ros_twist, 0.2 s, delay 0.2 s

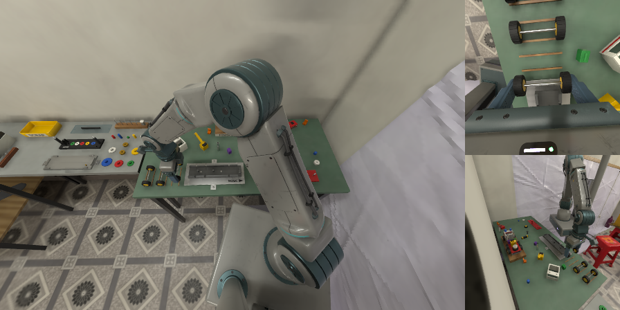R 232 494 63, 0 0 -100, 95 31 0, 87. Base. Camera -9 187 675, 52 14 -84, 28 -96 1

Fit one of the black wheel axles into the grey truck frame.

twist: {linear: {x: 0.086, y: -0.242, z: 0.023}, angular: {x: 0.00, y: 0.00, z: 0.00}}
gripper: {position: 0.077}
cmd_vel: {linear: {x: 0.000, y: 0.000}, angular: {z: 0.00}}
